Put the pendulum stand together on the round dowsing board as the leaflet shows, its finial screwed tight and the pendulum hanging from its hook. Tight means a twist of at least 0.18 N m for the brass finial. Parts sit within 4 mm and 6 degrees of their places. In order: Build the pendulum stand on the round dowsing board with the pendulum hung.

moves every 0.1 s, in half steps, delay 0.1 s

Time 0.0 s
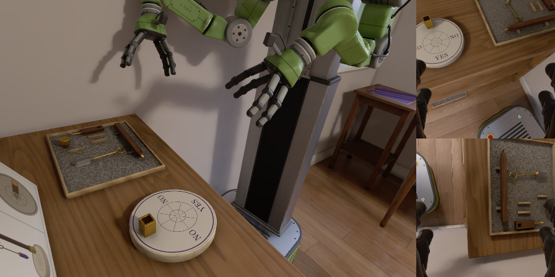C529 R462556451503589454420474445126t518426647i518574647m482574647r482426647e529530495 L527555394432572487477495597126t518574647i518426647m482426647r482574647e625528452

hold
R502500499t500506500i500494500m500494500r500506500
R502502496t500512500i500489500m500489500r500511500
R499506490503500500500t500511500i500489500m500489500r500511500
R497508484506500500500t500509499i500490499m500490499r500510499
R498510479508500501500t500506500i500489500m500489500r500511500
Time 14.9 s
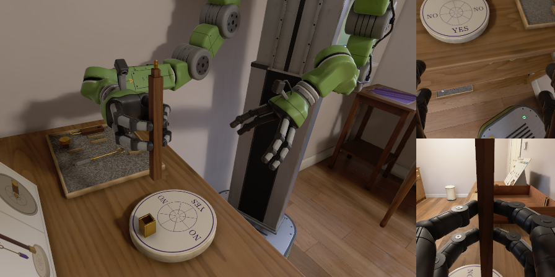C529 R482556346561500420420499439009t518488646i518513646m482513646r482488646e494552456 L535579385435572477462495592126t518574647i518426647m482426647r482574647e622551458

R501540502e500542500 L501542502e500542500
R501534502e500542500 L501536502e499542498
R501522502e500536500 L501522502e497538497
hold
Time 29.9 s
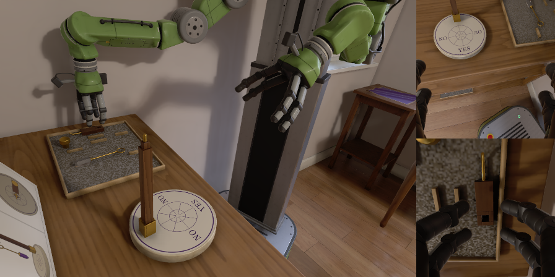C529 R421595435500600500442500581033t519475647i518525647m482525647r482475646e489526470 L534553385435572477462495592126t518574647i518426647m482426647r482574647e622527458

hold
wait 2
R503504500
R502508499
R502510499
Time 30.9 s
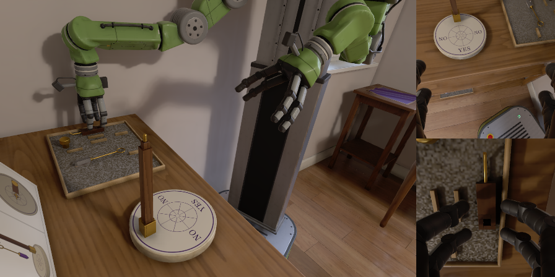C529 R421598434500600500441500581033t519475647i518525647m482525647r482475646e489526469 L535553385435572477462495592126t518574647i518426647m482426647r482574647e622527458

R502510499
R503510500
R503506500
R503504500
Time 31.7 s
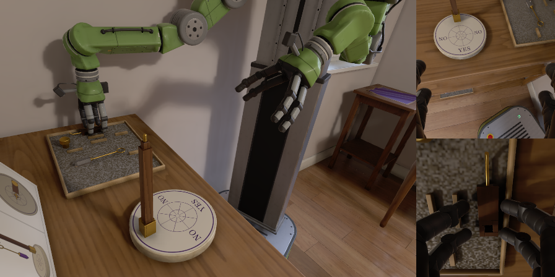C529 R421601434500600500441500581033t519475647i518524646m482524646r482475646e489527469 L535553385435572477462495592126t518574647i518426647m482426647r482574647e622527458

R503510500
R501500502
R503498500
hold
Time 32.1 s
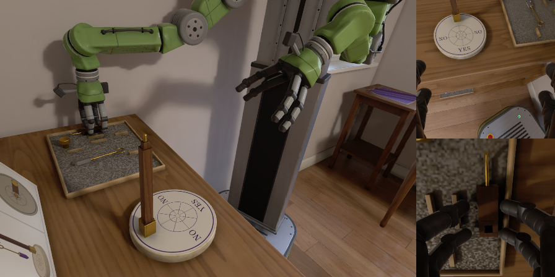C529 R421601434500600500441500581033t519475647i518524646m482525646r482475646e489527469 L535553385435572477462495592126t518574647i518426647m482426647r482574647e622527458

hold
hold
hold
R502498499
R503498497m500499500
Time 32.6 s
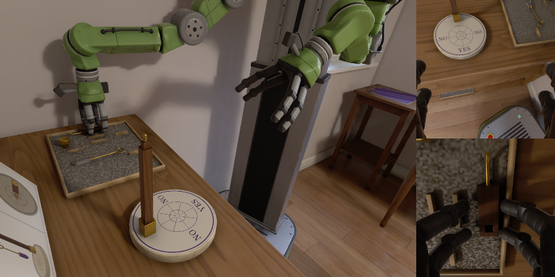C529 R421601434500600500441500581033t519475647i518524646m482525647r482475646e489527469 L535553385435572477462495592126t518574647i518426647m482426647r482574647e622527458

R506498495
R508498491500504500500t500503500i500498500m500497500r500502500
R506498492t500503499i500497499m500496499r500503499
Rt500506498i500491498m500491498r500509498
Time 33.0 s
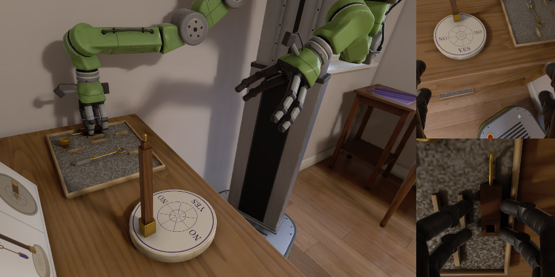C529 R422601432500600500443500582030t519477647i518523646m482523646r482476646e489527469 L535553385435572477462495592126t518574647i518426647m482426647r482574647e622527458

R500500503497502500500t500509497i500486496m500487496r500514496
R498500507t500500501i500501501m500501501r500500501
R498502507500500500500i500505502
R500504503t500495502m500508503r500493503
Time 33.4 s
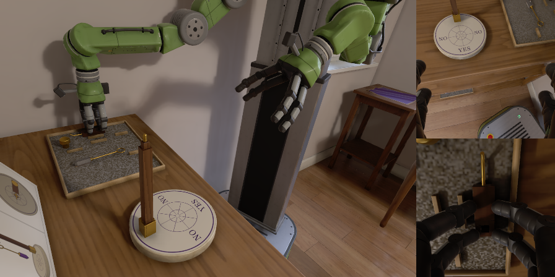C529 R422601433500600499443501582022t519481646i518519646m482518646r482483645e489527469 L535553385435572477462495592126t518574647i518426647m482426647r482574647e622527458

Rm500503501r500493503
Rr500493503
Rt500503500i500498500m500496500r500498502
Rt500505500i500495500m500494500r500504501
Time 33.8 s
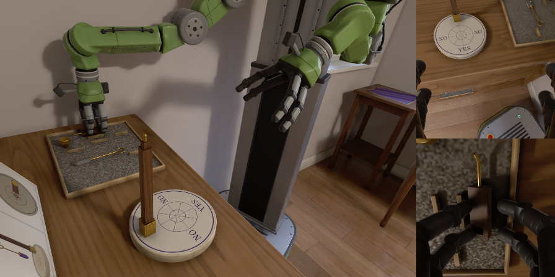C529 R422601433500600499443501582026t519478647i518521646m482521647r482478647e489527469 L535553385435572477462495592126t518574647i518426647m482426647r482574647e622527458

Rt500501500r500501500
Rt500498500i500495500m500494500
Ri500499500m500494500
Ri500501500m500494500
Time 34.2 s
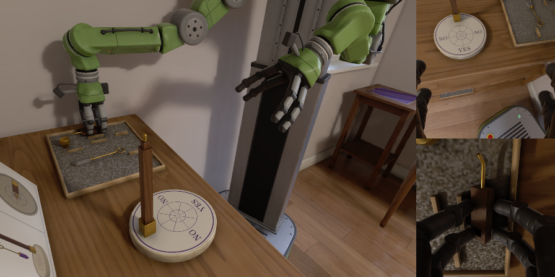C529 R422601433500600499443501582021t519479647i518516647m482514647r482478647e489527469 L535553385435572477462495592126t518574647i518426647m482426647r482574647e622527458

R503502503m500494500
Rm500494500
Rm500494500
Rt500504499i500494498m500495497r500506498
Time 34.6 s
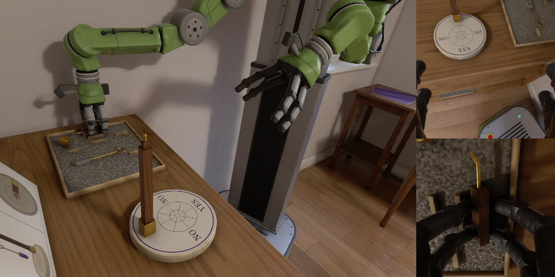C529 R422602433500600500443501582023t519479647i518518647m482507647r482478647e489527469 L534553385435572477462495592126t518574647i518426647m482426647r482574647e622527458

Rt500503500i500498500m500497499r500503500
Rt500505500i500496500m500499500r500501500
Rt500504500i500497501m500501500
Rt500505500i500496501
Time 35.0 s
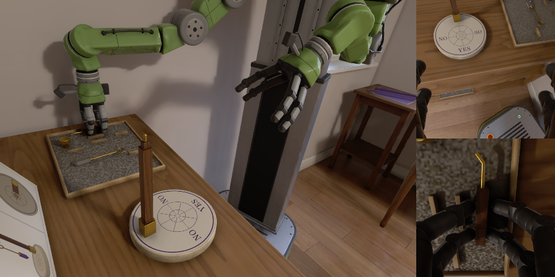C529 R422602433500600500443500582014t519484647i518513646m482506647r482480647e489527469 L535553385435572477462495592126t518574647i518426647m482426647r482574647e622527458

Rt500505500i500495500
Rt500505500i500494500
Rt500502499i500495498m500496499r500505499
Rt500505497i500491495m500491496r500510497
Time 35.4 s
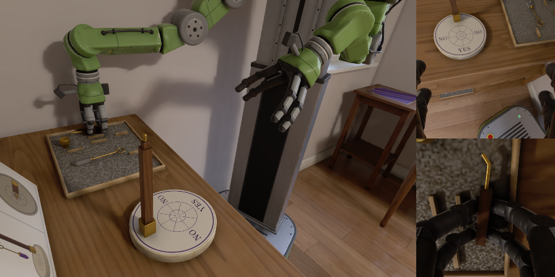C529 R422602433500600500443500582009t519486647i518511648m482506646r482480647e489527469 L535553385435572477462495592126t518574647i518426647m482426647r482574647e622527458

Rt500509495i500486493m500487494r500514495
hold
Rt500508497i500490496m500491496r500510497
Rt500506498i500492497m500493497r500507498
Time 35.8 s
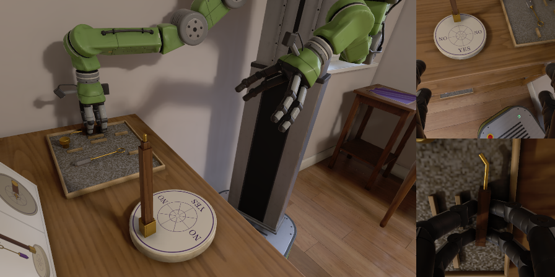C529 R422602433500600500443500582007t519487646i518510646m482505646r482482646e489527469 L535553385435572477462495592126t518574647i518426647m482426647r482574647e622527458

hold
R505498503
R511498507
R519498513
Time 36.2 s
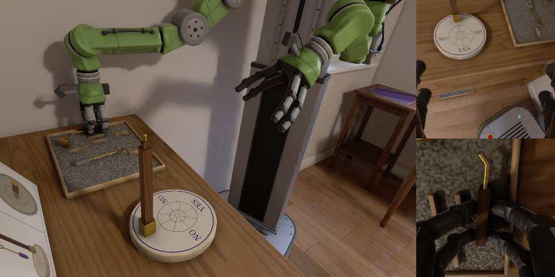C529 R423602434500600500443500582008t519486646i518510646m482505646r482482646e490527469 L534553385435572477462495592126t518574647i518426647m482426647r482574647e622527458

R524498516
R531500518
R531498518
R529498512
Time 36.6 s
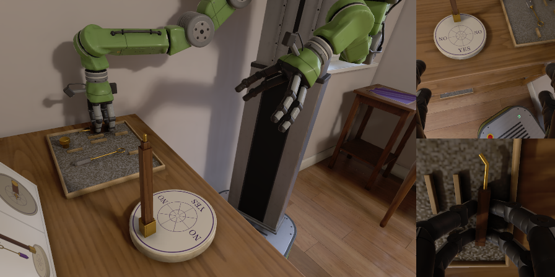C529 R428602437500600499443500582008t519486646i518510646m482505646r482482646e496529473 L535553385435572477462495592126t518574647i518426647m482426647r482574647e622527458

R525500508
R519500505
R513500502t500505498i500494498m500495498r500506498
Rt500502499i500498499m500498499r500502499
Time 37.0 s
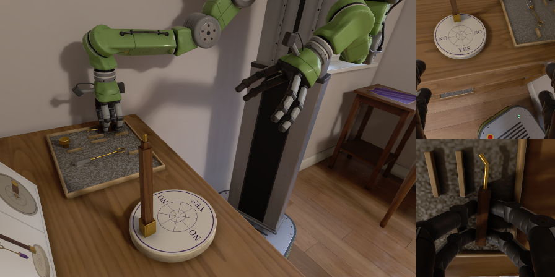C529 R432602438500600500443500582008t519486646i518510646m482505646r482482646e500529474 L535553385435572477462495592126t518574647i518426647m482426647r482574647e622527458

Rt500499500i500501500m500501500r500499500
Rt500499500i500501500m500501500r500499500
Rt500498500i500502500m500502500r500498500
Rt500497500i500502500m500502500r500498500
